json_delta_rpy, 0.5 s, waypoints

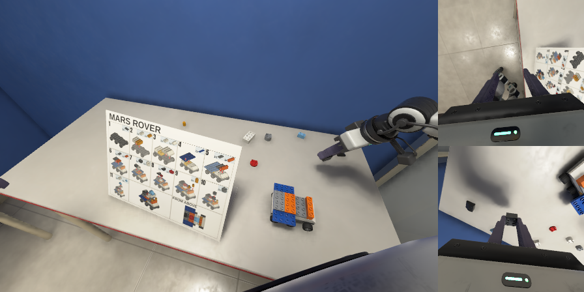R 424 -488 106, 38 1 -92, -5 100 -1, 31. L 360 330 308, 0 0 -100, 87 -50 0, 70. Base. Head -15 47. Camera 147 -21 564, 66 -18 -73, -26 -97 0

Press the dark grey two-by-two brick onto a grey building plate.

{"right": {"position": {"x": -60.8, "y": 143.9, "z": -0.2}, "rotation": {"roll": 0.5, "pitch": 0.5, "yaw": 36.3}, "grip": 0.16}, "left": {"position": {"x": 0.0, "y": 0.0, "z": 0.1}}, "head": {"pan": 0.1, "tilt": 0.0}}
